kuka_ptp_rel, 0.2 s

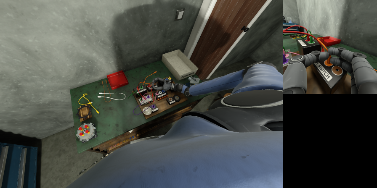R joints 36 66 -98 87 41 32 154, 666 -386 907, 64 76 -11, 76 -65 1, 0, tips 0 -14 160, 15 4 160, -15 11 161. Torso joints 943. Base. Head -24 58. Camera 115 -36 1744, 48 -21 -85, -40 -92 0

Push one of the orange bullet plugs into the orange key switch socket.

PTP_REL {A1 0.10, A2 0.12, A3 0.01, A4 0.19, A5 -0.14, A6 -0.07, A7 -0.03}
